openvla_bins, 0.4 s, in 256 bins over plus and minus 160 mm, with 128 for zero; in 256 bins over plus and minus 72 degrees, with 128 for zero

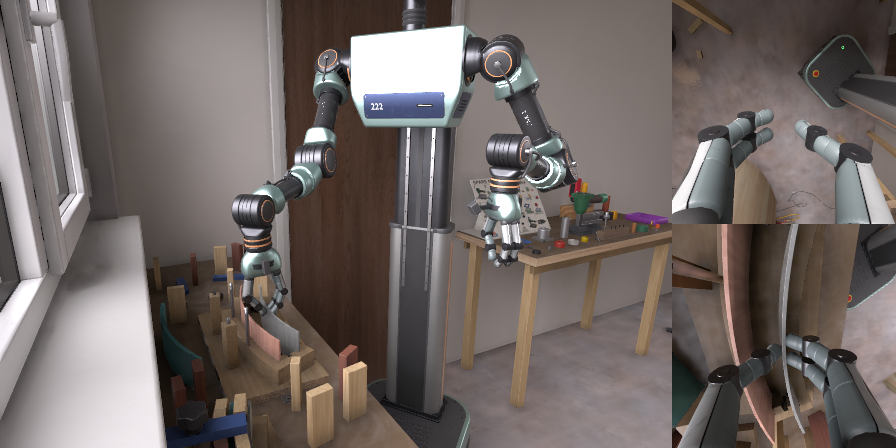R -158 193 964, 8 95 30, 89 -20 41, 3, tips 0 -11 145, 12 9 147, -12 9 147. L 360 73 930, 0 97 25, -23 -25 94, 23, tips 0 21 145, 12 -19 146, -12 -19 146. Base. Camera 1320, -1 -97 -25

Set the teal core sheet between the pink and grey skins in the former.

128 119 126 128 128 128 16 128 126 128 128 131 128 128 131 128 128 128 128 128 128 128 49 128 128 128 128 128 128 128 128 128 128 128 128
